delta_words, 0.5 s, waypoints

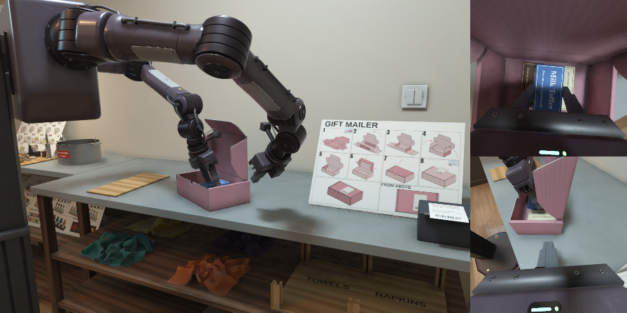R 56 268 1030, -41 67 61, 80 -6 60, 0. L -85 318 1183, 30 93 19, 54 0 -84, 57. Base. Camera 378, 0 19 98, 100 2 0

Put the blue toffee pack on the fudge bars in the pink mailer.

R left 1 up 1 near 1 L right 1 down 24 away 3 tipleft 1 close 10 B500500500
